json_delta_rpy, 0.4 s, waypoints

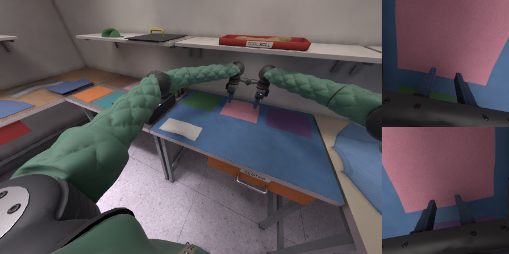R 998 -57 818, 0 0 -100, 100 -4 0, 38. L 1006 112 818, 0 0 -100, -100 5 0, 38. Base. Camera 144 35 1272, 69 31 -66, 41 -91 0

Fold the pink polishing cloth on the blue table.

{"right": {"position": {"x": -0.6, "y": -1.2, "z": -45.5}}, "left": {"position": {"x": -1.0, "y": 0.2, "z": -45.8}, "rotation": {"roll": 0.0, "pitch": 0.1, "yaw": 0.5}}}
